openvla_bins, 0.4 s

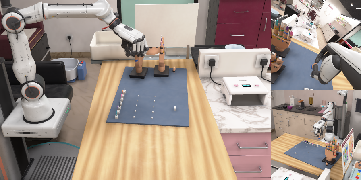R 8 -166 1542, 14 88 46, 93 5 -36, 0, tips 24 52 154, 26 79 156, 9 64 89, -14 60 80, -31 59 72. Base. Camera 823, -2 -86 -50

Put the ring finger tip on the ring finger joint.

132 76 176 128 132 131 0 128 128 128 128 128 128 128 128 128 128 128 128 128 128 128 128 128 128
